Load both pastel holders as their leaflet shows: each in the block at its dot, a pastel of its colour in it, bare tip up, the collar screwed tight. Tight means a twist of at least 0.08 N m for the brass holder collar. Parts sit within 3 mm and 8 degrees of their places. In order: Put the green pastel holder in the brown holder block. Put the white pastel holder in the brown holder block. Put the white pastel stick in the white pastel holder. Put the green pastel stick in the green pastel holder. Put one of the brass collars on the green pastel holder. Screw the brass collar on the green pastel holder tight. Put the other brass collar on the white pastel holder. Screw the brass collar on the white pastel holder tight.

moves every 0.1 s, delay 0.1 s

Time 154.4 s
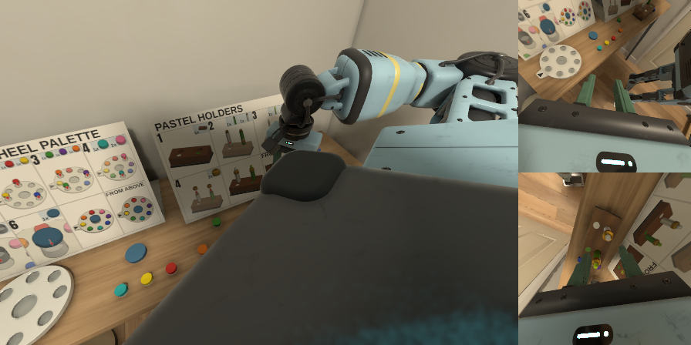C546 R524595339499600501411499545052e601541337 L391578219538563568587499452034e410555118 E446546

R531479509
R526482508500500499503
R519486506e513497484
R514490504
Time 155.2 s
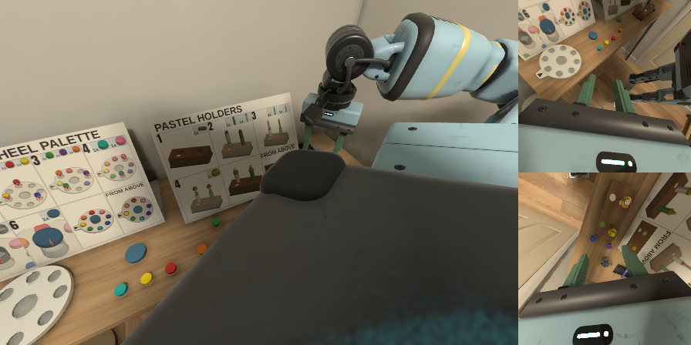C546 R540584344500600501411500545060e614535322 L391578219538563568587499452034e410555118 E446546

hold
hold
hold
hold
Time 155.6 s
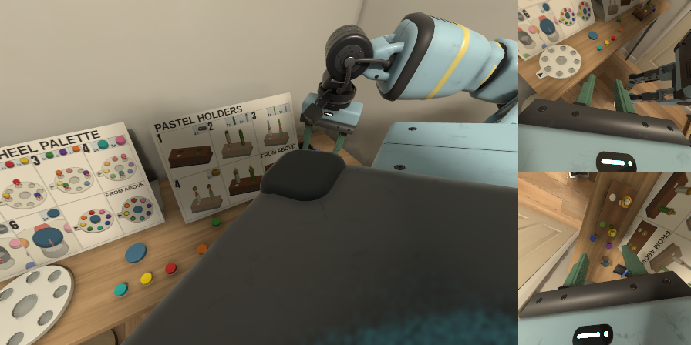C546 R540584344500600501411500545060e614535322 L391578219538563568587499452034e410555118 E446546

hold
hold
hold
hold
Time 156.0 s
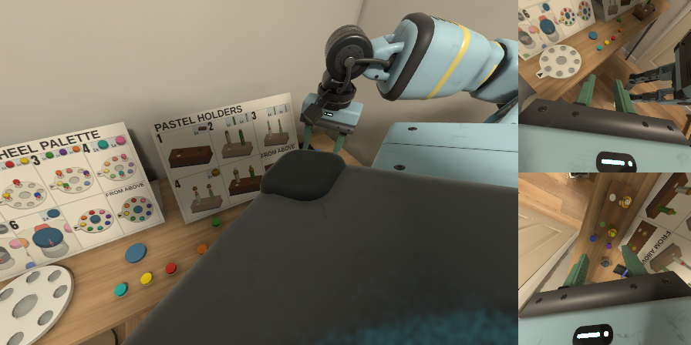C546 R540584344500600501411500545060e614535322 L391578219538563568587499452034e410555118 E446546

done
